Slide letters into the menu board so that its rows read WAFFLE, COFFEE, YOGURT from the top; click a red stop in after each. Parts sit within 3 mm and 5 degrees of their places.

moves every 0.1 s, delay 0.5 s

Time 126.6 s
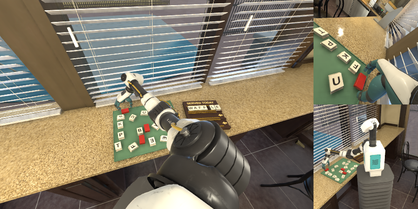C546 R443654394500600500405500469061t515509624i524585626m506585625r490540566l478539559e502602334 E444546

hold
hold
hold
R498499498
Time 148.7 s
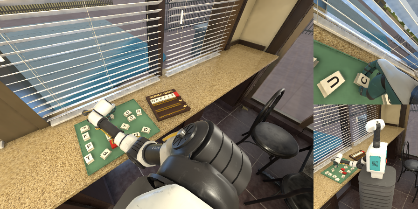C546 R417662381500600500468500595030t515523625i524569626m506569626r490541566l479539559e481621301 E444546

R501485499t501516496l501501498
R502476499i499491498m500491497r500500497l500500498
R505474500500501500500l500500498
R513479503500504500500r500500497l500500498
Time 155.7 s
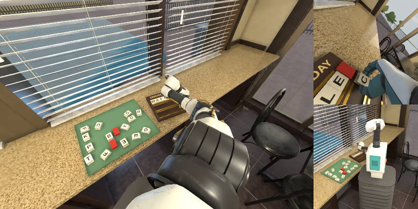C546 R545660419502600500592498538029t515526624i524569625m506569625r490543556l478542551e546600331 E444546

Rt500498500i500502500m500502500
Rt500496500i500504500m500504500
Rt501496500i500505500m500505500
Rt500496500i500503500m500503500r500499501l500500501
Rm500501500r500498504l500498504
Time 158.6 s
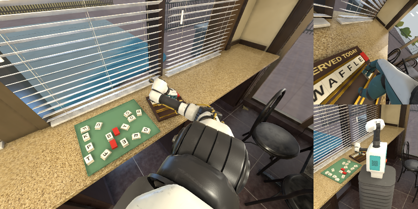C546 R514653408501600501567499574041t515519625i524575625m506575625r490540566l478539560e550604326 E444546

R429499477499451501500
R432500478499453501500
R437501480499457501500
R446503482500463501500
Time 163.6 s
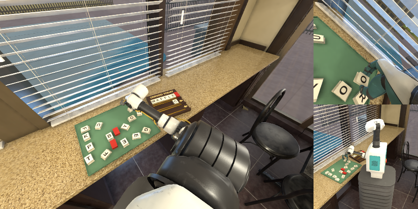C546 R460653394500600500442500582029t515526624i524569625m507570625r490540558l479540552e534617319 E444546

R580498524500548499500
R578498524500547499500r500502499
R575498522500545499500
R569500520500542500500
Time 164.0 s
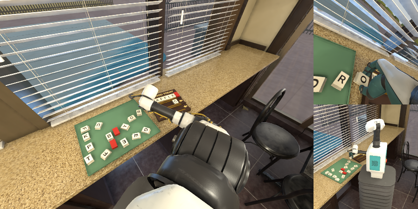C546 R487653402500600500494500600029t515526624i524569625m507570625r490541557l478541551e551606323 E444546

R562502518500538500500
R551504515500532500500
R541505511500525499500
R527504506500517499500
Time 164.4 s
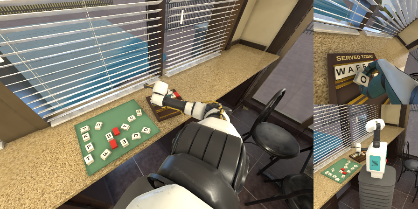C546 R517653411500600500553500585029t515526624i524569625m507570625r490543556l478542551e558593329 E444546

R515503502500510499500
hold
R501500498
R500498498500500500500
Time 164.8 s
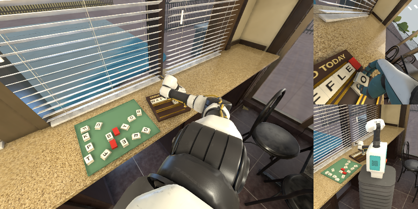C546 R540654418499600500586500551029t515526624i524569625m507570625r490543555l478542550e553594332 E444546

hold
hold
R499498499
hold
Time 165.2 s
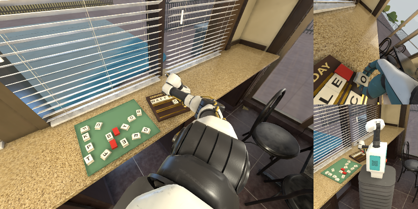C546 R546655419500600500592500539029t515526624i524569625m507570625r490543555l478542550e551595332 E444546

hold
R500499498
R500500497501501500500
R500501496
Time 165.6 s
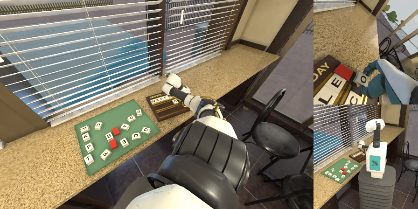C546 R546656419500600500592500539029t515526624i524569625m507570625r490543555l478542550e550595332 E444546

R500502497501502500500
R500504498
R499505498
R499505498
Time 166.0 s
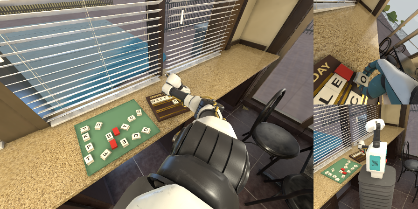C546 R546656419500600500592500539029t515526624i524569625m507570625r490543555l478542550e550596332 E444546

R499503498
R500502499
hold
hold
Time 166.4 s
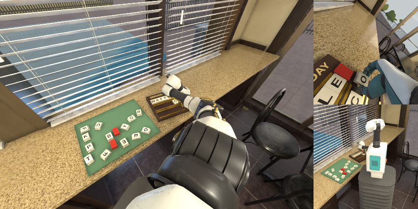C546 R546658419500600501593500537029t515526624i524569625m507570625r490543555l478542550e549597331 E444546

R499499498
hold
hold
hold
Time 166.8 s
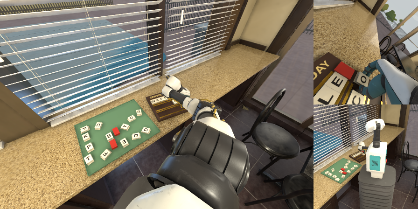C546 R546660419500600501593500537029t515526624i524569625m507570625r490543555l478542550e548598331 E444546

hold
hold
R500497498
hold
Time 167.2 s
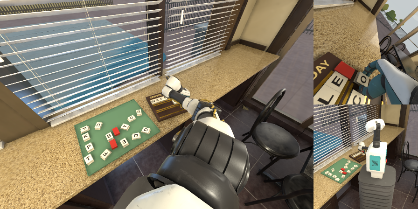C546 R546660419500600501593500537029t515526624i524569625m507570625r490543555l478542550e548599331 E444546

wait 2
Rt501508498i500496499m499496499
R499497499t500501500i500499500m500499500
Rt500498500i500502500m500502500
Rt500496500i500504500m500504500
Ri500504500m500504500
Rt500497500r500499501l500500501
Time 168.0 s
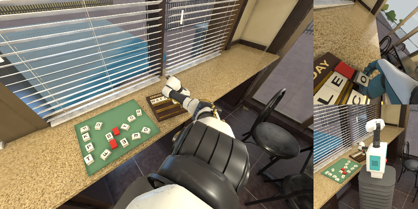C546 R546660418500600501593499537029t515526624i524569625m507570625r490543555l478542550e548598331 E444546

Rt500498500r500498504l500498504
Rt500498500l501497504
R499497498r500498506l500499504
Rr500499504l501500502
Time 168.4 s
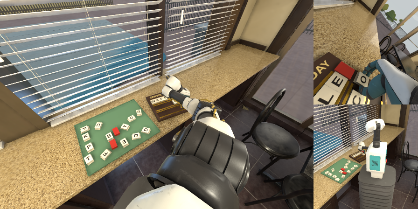C546 R546660419500600501593499537036t515522624i524573625m506573625r490543555l478542550e548598331 E444546

R495496496r500500504l500500502
R490497494r500500502
R485497492r500500502l500500502
R481498490r500500502
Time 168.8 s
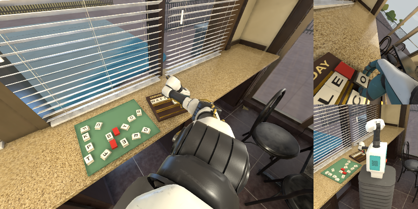C546 R546660419500600501593499537040t515520624i524574625m506575625r490541559l478539554e548598331 E444546

R479498490l501500502
R478498490
R481498491
R485497492l500500501
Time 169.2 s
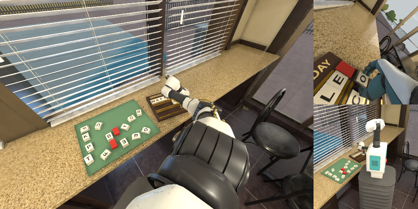C546 R544659417500600501593499537040t515519624i524574625m506575625r490541564l478539557e548599330 E444546

R490492494
R494485496
R496481497500499500500
R495484496500498500500
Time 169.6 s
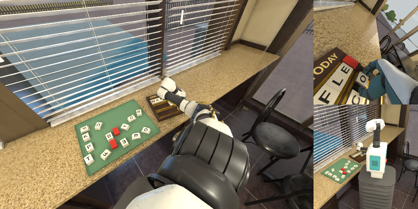C546 R536659414500600501593499537040t515519624i524574625m506575625r490541566l479539559e546602329 E444546

R489489494500496500500
R480494491500493500500
R470497488500490500500
R462499484500487500500
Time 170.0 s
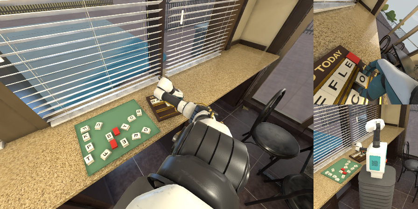C546 R532656413500600501593499537040t515519624i524574625m506575625r490541566l479539560e547601330 E444546

R455499481500485500500
R449499479500483500500
R443498477500481500500
R437499474499479500500
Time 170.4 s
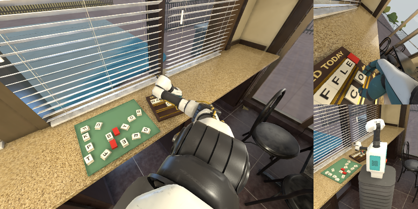C546 R527653410500600501590499544040t515519624i524574625m506575625r490541566l479539560e547602329 E444546

R432499472499477500500
R429499471500476500500
R427498470500475501500
R425499469500475501500
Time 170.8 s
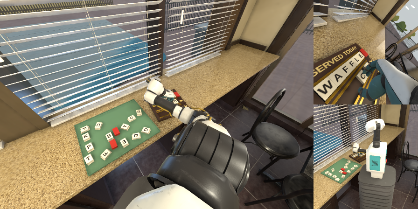C546 R509653404500600501579499561040t515519624i524574625m506575625r490541566l479539560e539612323 E444546

R423499469500474500500
R423499469500473500500
R423498469500473500500
R423498468500473501500
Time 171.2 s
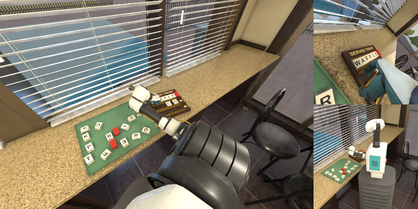C546 R483653394500600501557499582040t515519624i524574625m506575625r490541566l479539560e521623313 E444546

R425499469500474500500
R427499469500475501500
R429498470500476501500
R434498472500477501500
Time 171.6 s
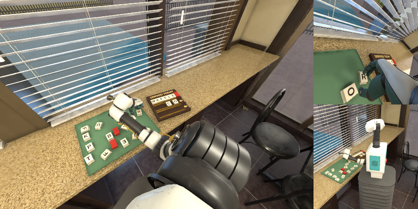C546 R454653383500600500525500597040t515519624i524574625m506575625r490541566l479539560e499627301 E444546

R438498474500479500500
R443499476500480500500
R448500478500482501500
R455502480500484501500
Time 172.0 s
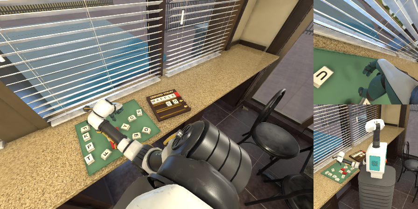C546 R424653371500600500490500600040t515519624i524574625m506575625r490541566l479539560e481624292 E444546

R462503483500487501500
R470504487500490501500
R478504490500493501500
R487504494500495500500
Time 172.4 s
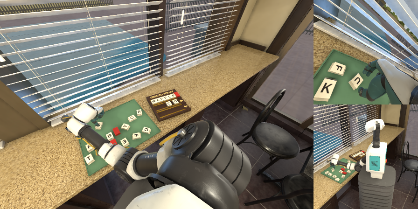C546 R400653362501600500463500593040t515519624i524574625m506575625r490541566l479539560e469617288 E444546

R494502496
hold
hold
hold
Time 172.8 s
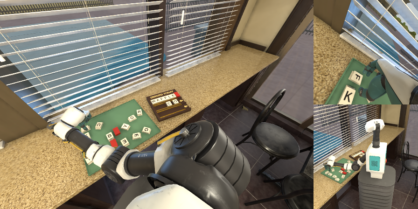C546 R386655357500600500448500585040t515519624i524574625m506575625r490541566l479539560e462612288 E444546

hold
R500498499
R500498500
R500499503
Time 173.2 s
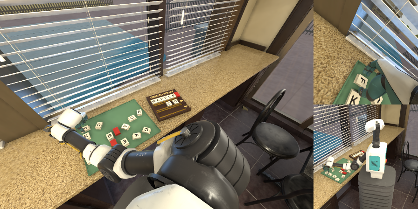C546 R384656356500600500445500583040t515519624i524574625m506575625r490541566l479539560e462611288 E444546

R500502505501500501500
R500506506
R501509505
R500510502
R500510500
R500508498
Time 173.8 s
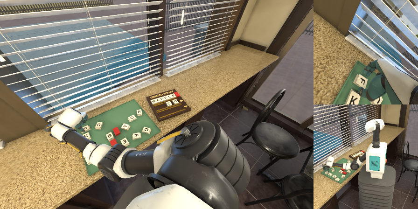C546 R383656357500600500445500583040t515519624i524574625m506575625r490541566l479539560e462611289 E444546

R500505499
hold
hold
hold
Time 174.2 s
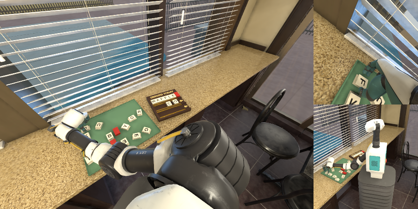C546 R383661358499600500445499583040t515519624i524574625m506575625r490541566l479539560e462610290 E444546

hold
R501498498
Rt500511500i500489500m500489500
Rt500504500i500498500m500498500
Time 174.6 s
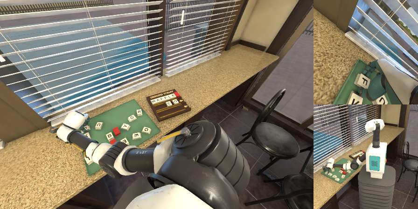C546 R383663359499600500445499583040t515519624i524574625m506575625r490541566l479539560e462610291 E444546

Rt500503500i500496500m500496500
Rt500504499i499496499m500497499
Rt501510498i499492498m500493498r500500498l500500498
Rt502517496i499491498m499491497r500500497
R500494499t502518496i499491498l501500497
R500488499r500500497
R501480499r500500497l501501498
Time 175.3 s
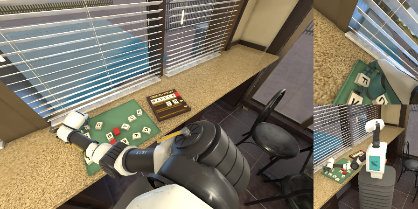C546 R383663358499600500445499583032t515523624i524570626m507570626r490541566l479539560e462611291 E444546

R504474499500499500500i499491498l500500498
R511476501500497500500r499500497l500500498
R520483505500494500500
R532492508500490499500r500501497l500501498
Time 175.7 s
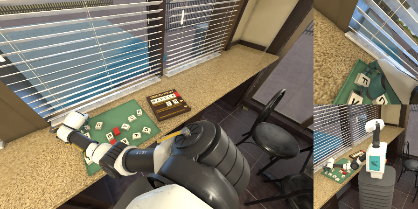C546 R383662358499600500445499583029t515524624i524568625m506568625r490541563l479539557e462610290 E444546

R542496511500486499500
R552498513500483500500
R560498516500481500500t501517496r500501498l500501498
R568499518500479500500
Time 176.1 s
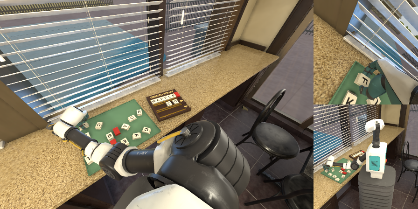C546 R386654359499600500443499582029t515524624i524568626m506568625r490540559l479540554e464613290 E444546

R573498520500477500500
R575498520500475500500
R574497520499475499500
R573498519499476499500
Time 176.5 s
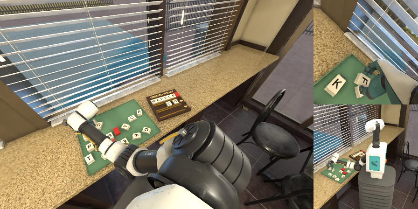C546 R403653364500600500428499570029t515524624i524568626m506568625r490541557l479541552e480622294 E444546

R571498519499477500500
R570498518499478500500
R569498519499478500500
R570498519499478500500
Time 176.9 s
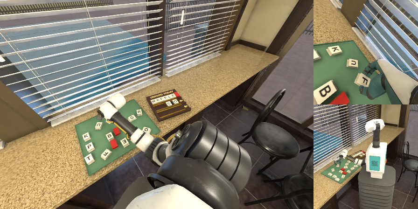C546 R430653371499600501410499544029t515524624i524568626m506568625r490542556l478542551e512625310 E444546

R570498520499479500500
R570497521500479500500
R565497520500480500500
R558497518500482500500
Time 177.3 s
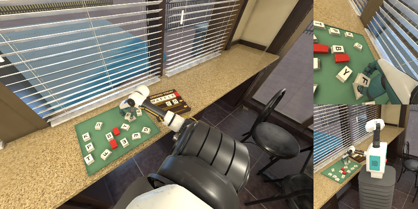C546 R457653377500600500401500514029t515524624i524568626m506568625r490542556l478542551e545606326 E444546

R548498514500485500500
R540499511500487500500
R530500507500490500500
R519500503500494500500
